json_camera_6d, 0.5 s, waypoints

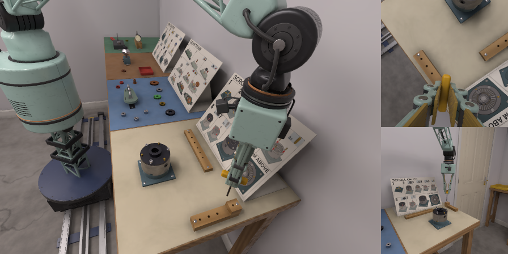R 116 130 491, -9 78 62, 38 -55 74, 14. Base. Camera 1419, 9 -78 -62
{"arm": {"position": [0.116, 0.130, 0.491], "rotation": [-0.919, -0.305, 0.248, 0.383, -0.546, 0.745], "gripper": 0.014}, "base": [0.000, 0.000, 0.000]}

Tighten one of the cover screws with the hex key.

{"arm": {"position": [0.052, 0.082, 0.515], "rotation": [-0.912, 0.179, -0.370, -0.399, -0.604, 0.690], "gripper": 0.011}, "base": [0.000, 0.000, 0.000]}
